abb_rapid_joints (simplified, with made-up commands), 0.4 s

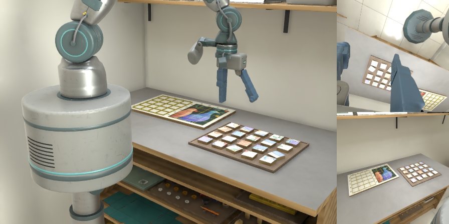R joints 60 25 120 0 35 -60, 257 -399 296, 0 0 -100, 0 100 0, 90. Torso joints 372. Base. Camera -802 -901 652, 78 53 -33, 56 -83 0
MoveAbsJ [60.3,25.2,119.6,0.0,35.2,-60.3], v10, fine, tool0;
g_MoveTo 90.0;
Set_torso [372.3];
Set_base [0.0,0.0,0.0];

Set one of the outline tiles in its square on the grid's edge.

MoveAbsJ [60.5,25.3,119.5,0.0,35.2,-60.6], v300, fine, tool0;
Set_base [93.4,44.5,-0.2];
